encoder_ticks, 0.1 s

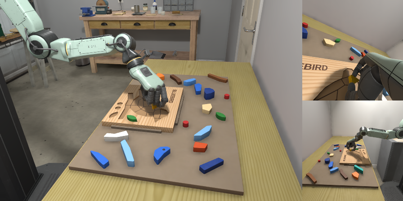R joints 8 20 78 -24 -67 41, 698 -146 59, 2 -2 -100, 71 -70 3, 10, tips 22 35 129, 24 75 131, 8 54 76, -14 52 67. Torso joints 793. Base. Camera 747 -948 509, -7 88 -47, 100 6 -4
2134,2272,2932,1772,1289,2510,10,22,35,129,24,75,131,8,54,76,-14,52,67,793,0,0,2048

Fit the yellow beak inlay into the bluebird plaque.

2178,2287,2907,1803,1332,2443,0,22,40,127,25,68,128,8,54,76,-14,52,67,793,0,0,2048
